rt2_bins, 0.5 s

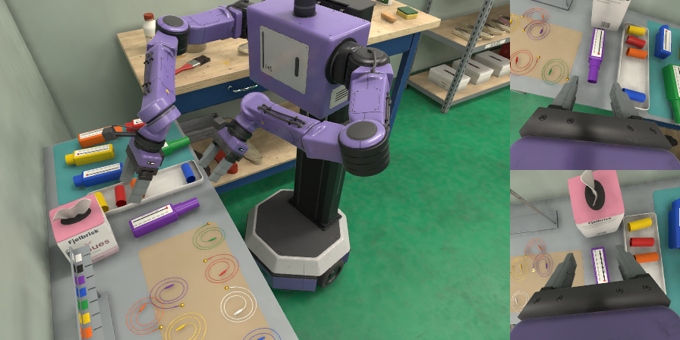R 665 31 163, 53 -9 -84, -17 -98 0, 74. L 461 65 120, 73 -13 -67, -17 -98 0, 60. Base. Camera 800 698 779, -45 -57 -69, -77 64 -3

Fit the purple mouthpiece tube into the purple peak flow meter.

0 128 128 128 128 128 128 55 128 128 128 128 128 128 93 128 128 128
